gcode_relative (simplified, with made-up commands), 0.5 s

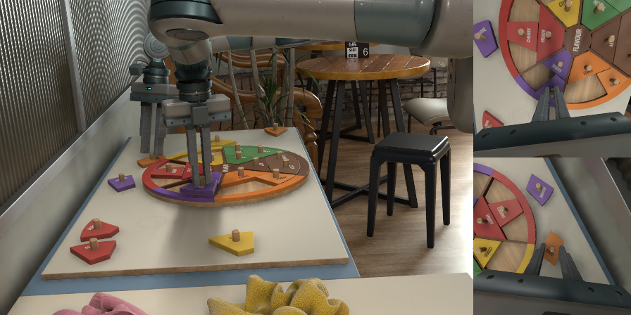R 822 -160 807, 7 22 -97, 94 -33 -1, 35. L 607 61 817, 0 0 -100, -85 -53 0, 12. Base. Camera 192 1116 1198, 29 -91 -29, -96 -29 -6

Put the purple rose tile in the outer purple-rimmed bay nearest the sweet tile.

T1 G91 G1 X-0.2 Y0.3 Z-5.0
T2 G91 G1 X-0.6 Y1.0 Z-5.5 A0.0 B0.0 C0.0 S0.0
